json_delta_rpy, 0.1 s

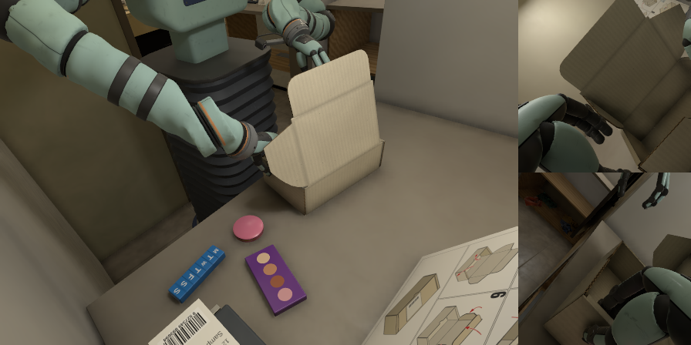R 439 -227 897, 2 14 -99, 20 97 14, 5, tips 14 28 105, 18 46 106, 4 46 106. L 405 -13 988, 37 -12 -92, -87 29 -39, 40, tips 13 -13 104, 18 -65 105, 4 -66 105. Base. Camera 775 -571 1286, -57 52 -63, 74 66 -12

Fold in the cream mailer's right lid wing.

{"right": {"position": {"x": 4.2, "y": 0.2, "z": 0.4}, "rotation": {"roll": 0.0, "pitch": 0.2, "yaw": 2.2}, "grip": 0.00, "thumb": {"thumb_x": 0.1, "thumb_y": -1.9, "thumb_z": 0.0}, "index": {"index_x": 0.0, "index_y": 1.3, "index_z": 0.2}, "middle": {"middle_x": 0.0, "middle_y": 0.9, "middle_z": 0.1}}, "left": {"position": {"x": 2.1, "y": -16.0, "z": -1.9}, "rotation": {"roll": -0.2, "pitch": -1.5, "yaw": 0.3}}}
